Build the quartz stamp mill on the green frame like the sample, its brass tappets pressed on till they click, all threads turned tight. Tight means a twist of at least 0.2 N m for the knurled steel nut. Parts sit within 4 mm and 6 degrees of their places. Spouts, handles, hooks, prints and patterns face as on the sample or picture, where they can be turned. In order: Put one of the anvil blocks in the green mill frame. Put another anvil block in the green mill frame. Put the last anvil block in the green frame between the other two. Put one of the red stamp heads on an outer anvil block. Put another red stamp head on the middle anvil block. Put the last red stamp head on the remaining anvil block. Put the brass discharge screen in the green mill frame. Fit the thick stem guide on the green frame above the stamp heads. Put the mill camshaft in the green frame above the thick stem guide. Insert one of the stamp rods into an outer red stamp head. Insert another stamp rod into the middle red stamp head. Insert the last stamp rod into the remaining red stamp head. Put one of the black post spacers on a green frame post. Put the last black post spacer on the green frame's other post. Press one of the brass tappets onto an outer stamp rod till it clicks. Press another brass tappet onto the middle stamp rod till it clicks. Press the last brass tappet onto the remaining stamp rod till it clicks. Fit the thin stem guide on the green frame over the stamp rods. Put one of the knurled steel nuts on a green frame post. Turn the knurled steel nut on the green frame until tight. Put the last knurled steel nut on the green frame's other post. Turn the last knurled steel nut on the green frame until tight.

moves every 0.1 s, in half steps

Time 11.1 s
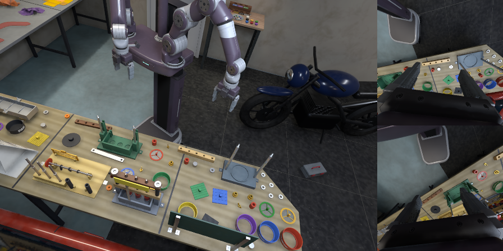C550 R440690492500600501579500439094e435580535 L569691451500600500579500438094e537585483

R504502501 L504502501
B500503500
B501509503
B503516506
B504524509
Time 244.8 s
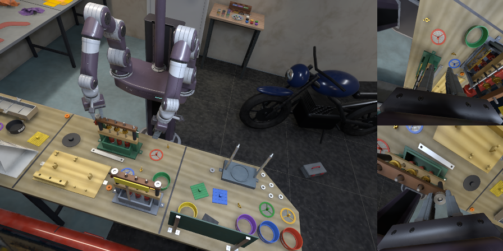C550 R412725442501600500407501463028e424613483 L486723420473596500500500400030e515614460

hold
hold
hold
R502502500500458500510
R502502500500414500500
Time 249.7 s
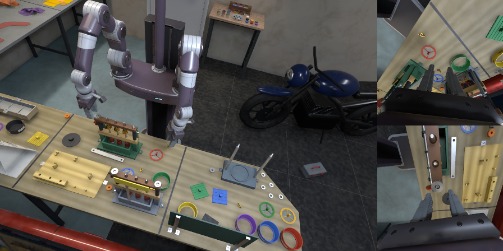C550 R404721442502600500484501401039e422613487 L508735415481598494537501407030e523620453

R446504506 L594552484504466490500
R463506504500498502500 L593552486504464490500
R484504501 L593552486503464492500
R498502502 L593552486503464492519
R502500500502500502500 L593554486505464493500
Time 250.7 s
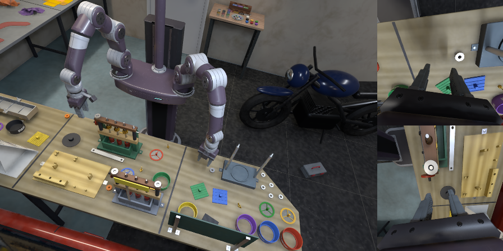C550 R395722443501600501485501401039e418614486 L558762406496600496587502451049e551644434

L575552490505468495500
L558546491505470497500
L537534496505476497500
L518522499503484496500
L508510499500492498500
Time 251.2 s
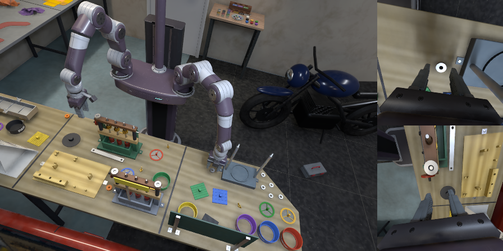C550 R395722442501600501485501401039e418614486 L571772404499600500596501473049e559655431

L504506501
hold
hold
hold
hold
L504514499
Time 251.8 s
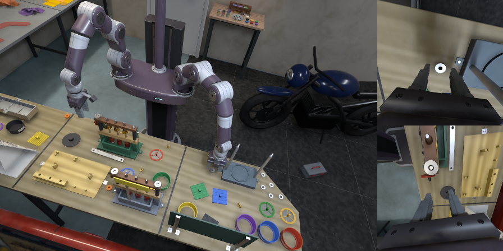C550 R395722443501600501485501401039e418614486 L571773404499600500597501474049e559655431

L505526497
L505528497
L504522499
L502516500
L502512500500500500500
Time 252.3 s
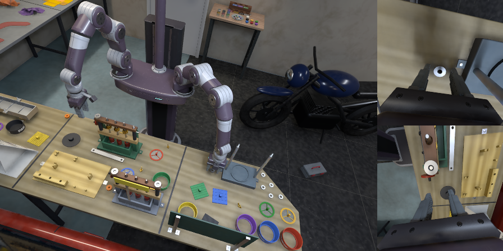C550 R395722442501600501485501401039e418614486 L571778403499600500597501474049e560660429

hold
hold
L504504501500500500460
L504504501500500500460
L502502500500500500462
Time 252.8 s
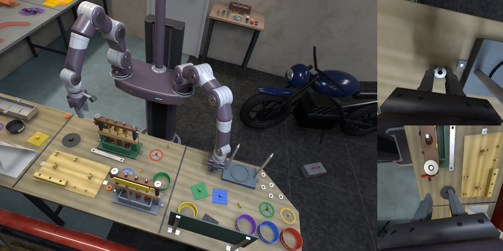C550 R395722443501600501485501401039e418614486 L571779403499600500597501474029e560661429

hold
L502500500
L498484502500494500500
L489466506502488500500
L468450513504480501500
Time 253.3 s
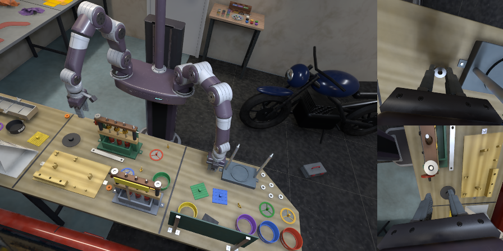C550 R395722442501600501485501401039e418614486 L569773404500600501598500481029e558657430

L444440520506470501500
L429438527506466501500
L420438530508466501500
L418440530508466501500
L416442531508466503500
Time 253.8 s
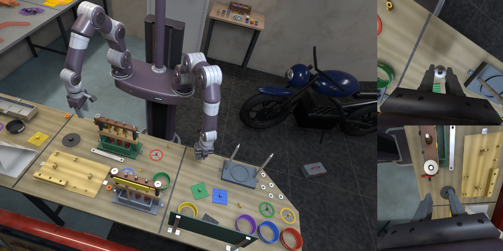C550 R395722443501600501485501401039e418614486 L547756412500600506599499512029e544638434

L414446531506464503500
L415450527506464503500
L409454524502462502500
L404458521500462502500
L404460519500464502500
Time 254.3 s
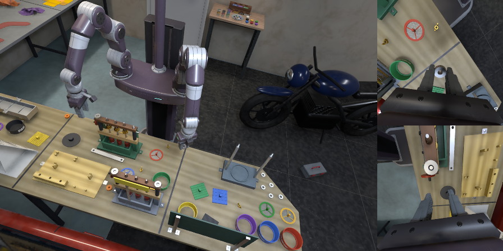C550 R395722443501600501485501401039e418614486 L522742418497600507589499545029e527625443

L404458517498464502500
L404458517498466502500
L404460517498466502500
L402460517498466502500
L402460519498466500500
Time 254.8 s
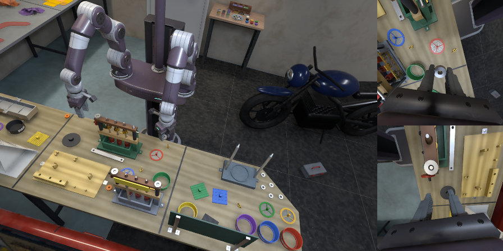C550 R395722443501600501485501401039e418614486 L495730423497600503570499572029e513616455

L402458517498466500500
L402460517498464500500
L402460517500464500500
L406464518500464500500
L417472515500464500500
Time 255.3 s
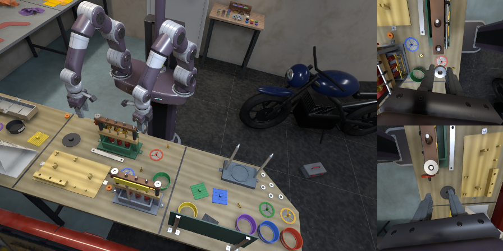C550 R395722443501600501485501401039e418614486 L468720428500600501542499591029e502613464

L429480513500468500500
L454490509500476502500
L477500504500484502500
L493504503500490500500
hold
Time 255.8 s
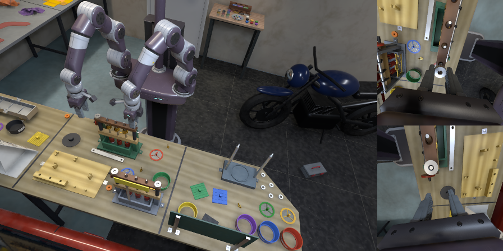C550 R395722443501600501485501401039e418614486 L459718430500600501526499597029e498614465

hold
L498508502
L495516503498500502500
L497518504
L502514502
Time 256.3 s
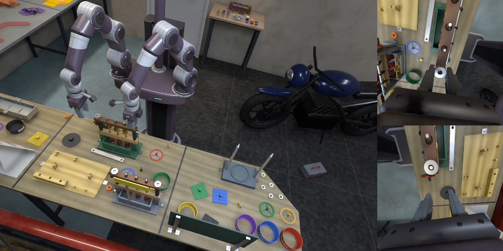C550 R395722443501600501485501401039e418614486 L458721430499600500526500597029e496615464

L504514501
L502516500500508500500
R504502501 L502510498500546500500
L500508498500586500500
L500508498500604500500
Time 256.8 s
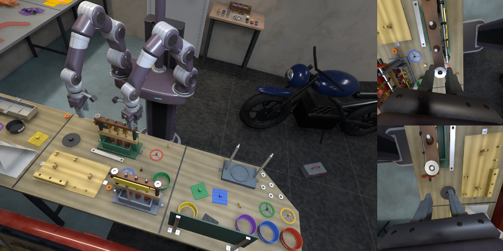C550 R395722443501600501485501401039e418614486 L458722430500600500564500577029e495615464

L500508498500608502500
L500508498500608502500
L500508498498608500500
L500508498498608502500
L500508498500606502500
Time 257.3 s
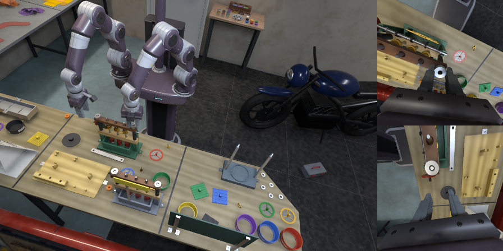C550 R395722443501600501485501401039e418614486 L458722430500600500599500485029e495616464

L500508498500608500500
L500508498498608502500
L500508498498608502500
L500508498500610500500
L500508498500608500500
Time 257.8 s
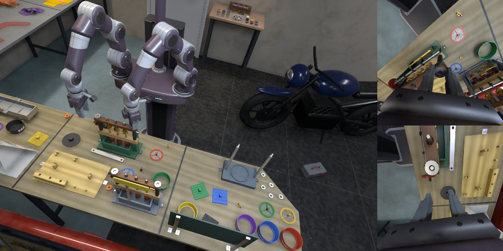C550 R395722443501600501485501401039e418614486 L458722430500600501539501408029e495616464

L500508498498606502500
L500508498498608502500
L500508498498608500500
L500508498498608502500
L500508498498608502500
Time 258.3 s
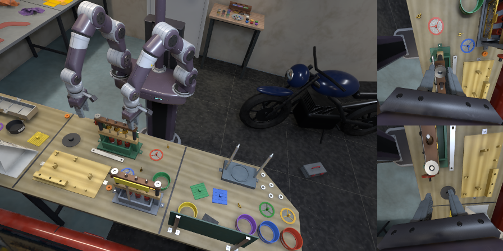C550 R395722443501600501485501401039e418614486 L458722430500600501442500419029e496616464

L500508498498608502500
L500508498498608502500
L500508498498608502500
L500508498498610502500
L500508498498608502500
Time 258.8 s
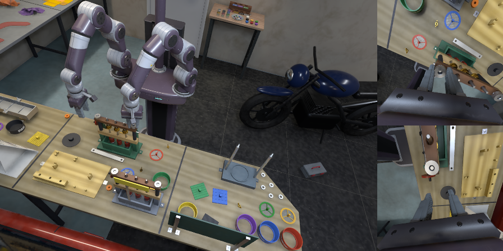C550 R395722443501600501485501401039e418614486 L458722430500600501400500508029e495616464

L500508498498602502500
L500508498500562502500
L500508498500522502500
hold
hold
L502502500500500500500
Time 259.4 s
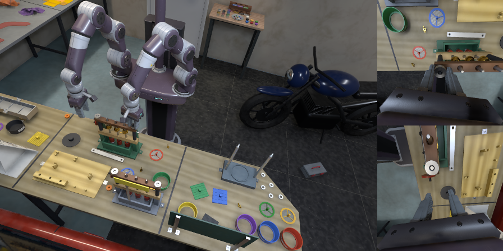C550 R395722443501600501485501401039e418614486 L458722430500600500410500544029e495616464

hold
hold
hold
L504500503
hold
hold
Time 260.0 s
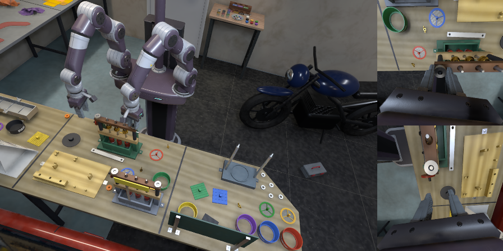C550 R395722443501600501485501401039e418614486 L458722430500600500410500544029e496616464

hold
L504502503500492502510
L502504500500454502500
L500508498500414502500
L502508498500398500500
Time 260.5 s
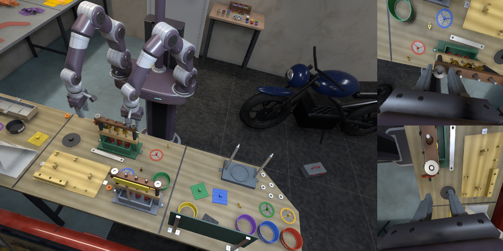C550 R395722443501600501485501401039e418614486 L458723430499600500401499511039e495616464

L504504501502394500500
L504500501502394500500
L504500501500394500500
L502502500500394500500
L502502500500394502500
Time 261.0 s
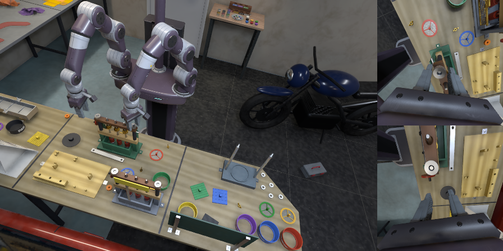C550 R395722443501600501485501401039e418614486 L458723430500600500438500421039e495616463

L504502501500394500500
L504502503502394500500
L504502503502394502500
L504502501500396500500
L504502501500396500500
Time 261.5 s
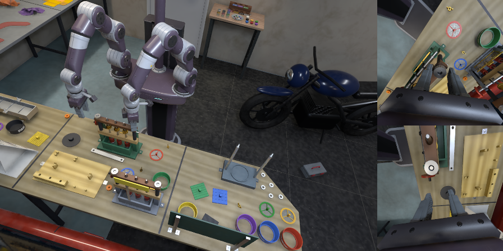C550 R395722443501600501485501401039e418614486 L458723430499600500535500406039e495616464

L504502501502394500500
L504500501502394500500
L504502501500396500500
L502502502500394502500
L504502503500392502500
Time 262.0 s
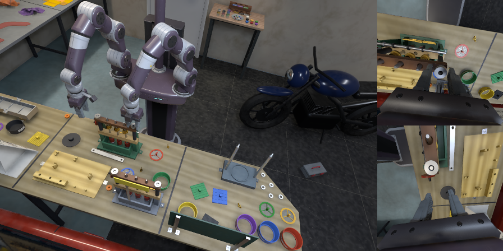C550 R395722443501600501485501401039e418614486 L458723430499600500598501481039e495616464

L504502501502394500500
L504502501502394500500
L504502501500394500500
L504500501500394502500
L504500503500396502500
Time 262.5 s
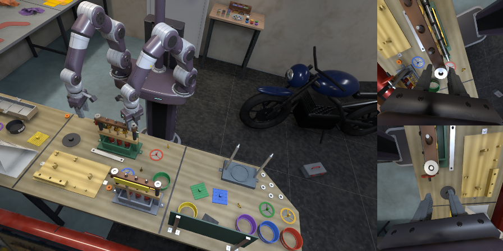C550 R395722443501600501485501401039e418614486 L458723430499600500568500573039e496616464

L504502503500394500500
L502502500502394500500
L502502500502394500500
L504502501500394500500
L504502501500408500461
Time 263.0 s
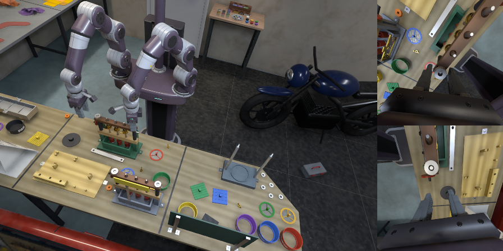C550 R395722443501600501485501401039e418614486 L458723430500600500473499596039e495616464

L504502501500484502500
L504502501500564500500
L504502501498600500500
L504502501498608500500
L504502499498610500500
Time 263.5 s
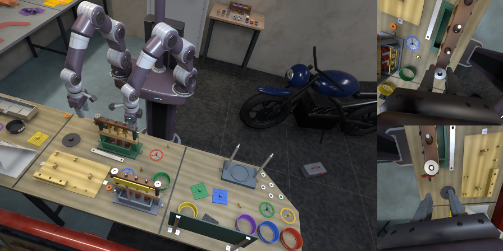C550 R395722443501600501485501401039e418614486 L458723430500600500520500598029e495616464

L504502499498610500500
L504502499498608500500
L503502496498608502500
L503502496498608502500
L503502496498608502500
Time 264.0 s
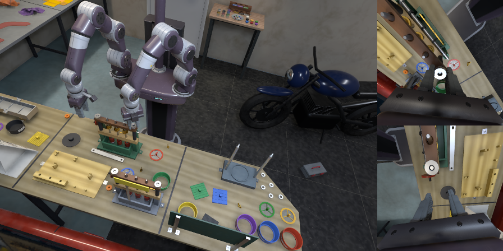C550 R395722443501600501485501401039e418614486 L458723431500600501594500533029e495617464

L503502496498606502500
L501502496498608502500
L501502496498608502500
L501502496498608502500
L501502496498608502500
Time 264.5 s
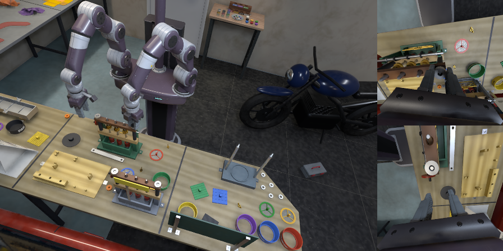C550 R395722443501600501485501401039e418614486 L459723430500600501578500438029e496617464

L499502496498608502500
L498502498498608502500
L498502498500608502500
L498502498500608502500
L498502498498608502500
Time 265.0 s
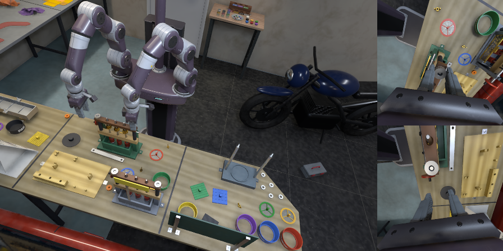C550 R395722443501600501485501401039e418614486 L459723430500600501487501401029e495617464

L498502500500606502500
L498502500500606502500
L498502500500606502500
L498502502500608502500
L500502502500608502500
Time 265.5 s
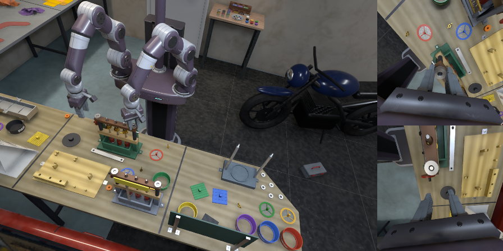C550 R395722443501600501485501401039e418614486 L459723430500600500408500460029e495617464

L500502502500606502500
L500502502500608502500
L502502502500600502500
L502502502500562502500
hold
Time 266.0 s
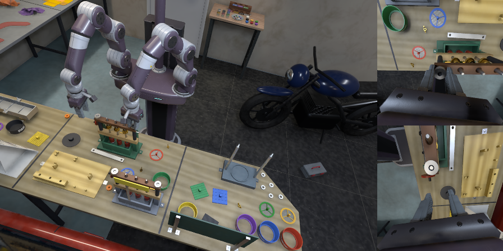C550 R395722443501600501485501401039e418614486 L458723430500600500410500544029e495617464

hold
hold
L502502502500454502510
L502502502500410502500
L502502502500396502500
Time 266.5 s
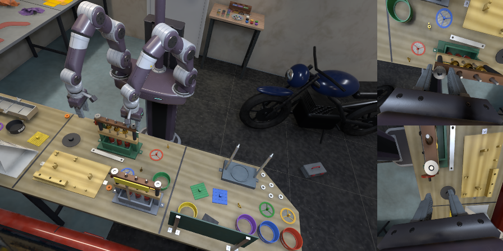C550 R395722443501600501485501401039e418614486 L458723430500600500401500513039e495617464

L504502501502394502500
L504502501502394502500
L504500501500394500500
L504500501500394500500
L502502500502396500500
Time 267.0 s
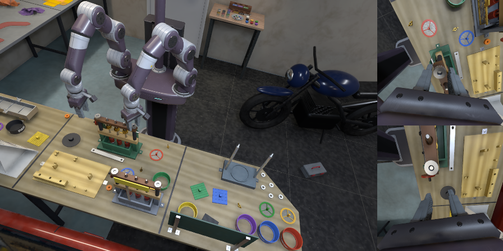C550 R395722443501600501485501401039e418614486 L458723430499600500437499422039e496617464

L502502500502394500500
L504502501500394500500
L504502501500394500500
L504502501502392502500
L504500501502394502500
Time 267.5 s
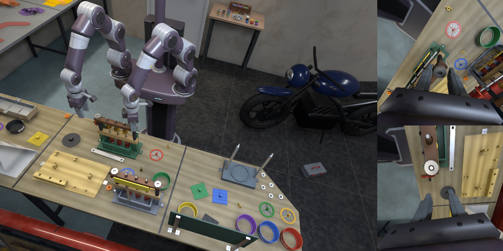C550 R395722443501600501485501401039e418614486 L458723430499600500534500406039e496617464

L504500503502394500500
L502502502500392500500
L502502500500392500500
L504502501502394500500
L504502501502394500500
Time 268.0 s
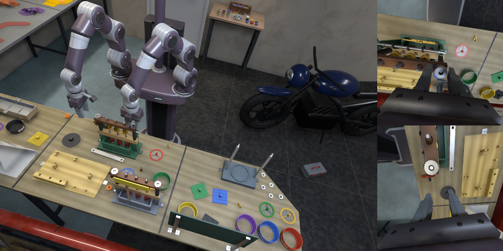C550 R395722443501600501485501401039e418614486 L458723430500600500598501479039e496617464

L504502501500394500500
L504500501500392502500
L504500503500392502500
L504502503500396500500
L504502501502394500500
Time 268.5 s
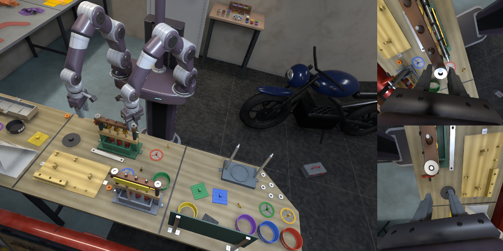C550 R395722443501600501485501401039e418614486 L458723430500600500568500573039e496617464

L504502501502394502500
L504502501500394500500
L502502500500394500500
Re488506498 L502502500500392500500e482498497
L504502501500408500461
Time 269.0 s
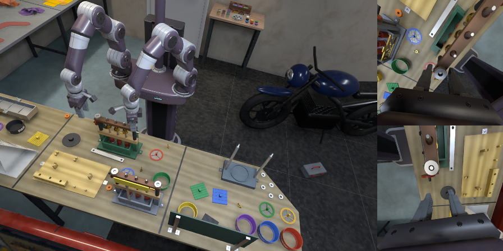C550 R395722443501600501485501401039e418614486 L458723430499600500474500596039e495617463

L504502501500484500500
L504502501500566500500
L504502501500602500500
L504502501498608500500
L504502499498608500500
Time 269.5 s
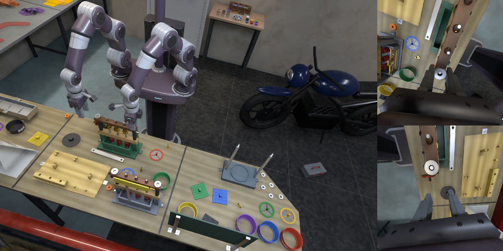C550 R395722443501600501485501401039e418614486 L458723430500600500520500598029e495616463

L504502499500608500500
L504502499498608502500
L505502497498606502500
L503502496498610500500
L503502496498610500500
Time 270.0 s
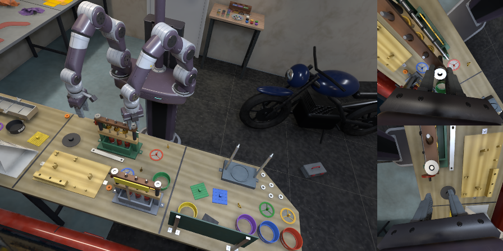C550 R395722443501600501485501401039e418614486 L458723431500600501594500534029e495616463

L503502496498608502500
L501502496498606502500
L501502496498606502500
L501502496498608502500
L499502496498608502500
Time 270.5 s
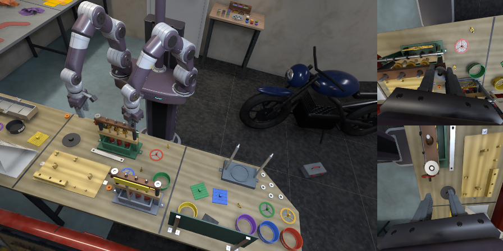C550 R395722443501600501485501401039e418614486 L459723431500600501578501438029e495616463

L499502496498610502500
L499502496498608502500
L498502498498608502500
L498502498498606502500
L498502498500608502500
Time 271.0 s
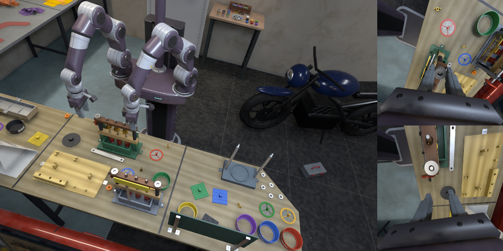C550 R395722443501600501485501401039e418614486 L459723430500600501487501401029e495617463

L498502500500608502500
L498502500498608502500
L498502500500608502500
L498502502500608502500
L500502502500608502500
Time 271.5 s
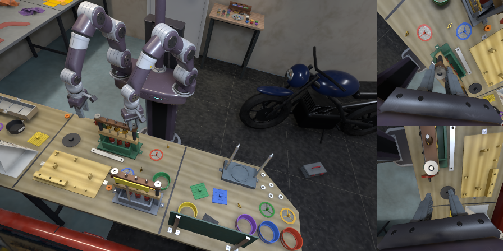C550 R395722443501600501485501401039e418614486 L459724430500600500409500460029e495617463

L500502502500608502500
L500502502500610502500
L502502502500600502500
L502502502500560502500
L502502502500522502500
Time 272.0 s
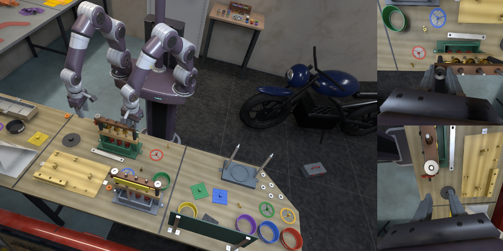C550 R395722443501600501485501401039e418614486 L458724430500600500410500544029e495617463

hold
hold
L502502502500454502510
L502502502500408502500
L504502503502394502500
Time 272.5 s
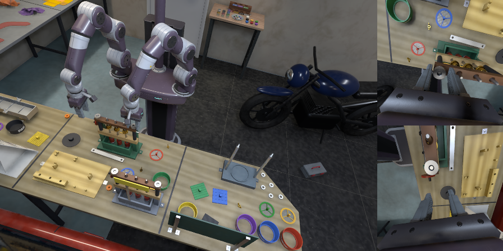C550 R395722443501600501485501401039e418614486 L458724430500600500403500523039e495617463

L504502501502396502500
L504502499500394500500
L504500501500394500500
L502500502502392500500
L502502500502392500500
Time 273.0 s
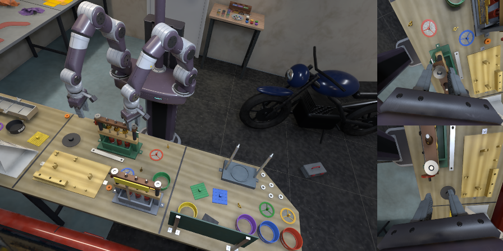C550 R395722443501600501485501401039e418614486 L458724430499600500437500422039e495617463

L504502501500394500500
L504502501500394500500
L504502501500392500500
L504502501502394502500
L504502503502394502500
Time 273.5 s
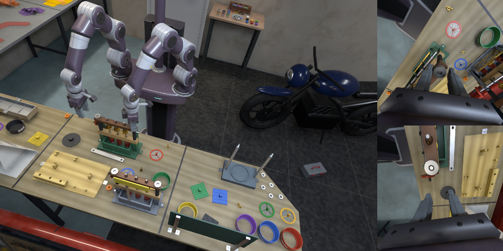C550 R395722443501600501485501401039e418614486 L458724430499600500534500406039e495617463

L504500503500396500500
L504500501500394500500
L504502501502394500500
L502502500502394500500
L502502500500394500500
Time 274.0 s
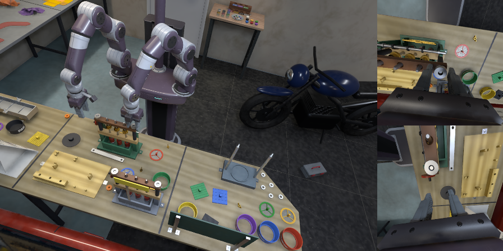C550 R395722443501600501485501401039e418614486 L458724430500600500598500479039e495617463

L504502501500392502500
L504502503500394502500
L504500503502394500500
L504500501502394500500
L504502501500394500500
